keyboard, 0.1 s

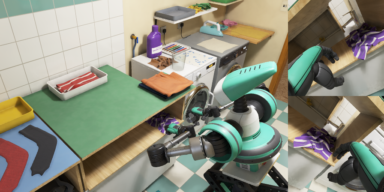R 351 1119 1376, -26 94 22, -66 -34 67, 48, tips 15 15 124, 24 79 125, 6 78 125, -10 41 66, -22 39 60. L 189 1114 1211, -19 94 29, 65 35 -67, 48, tips 15 -15 124, 24 -79 125, 6 -79 125, -10 -41 66, -22 -39 60. Base. Camera 1791, 0 55 83, 100 0 0

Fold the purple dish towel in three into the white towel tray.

R> x1 L> a2 f1 w3 x1 thumb 0 -3 0 index 0 3 0 middle 0 3 0
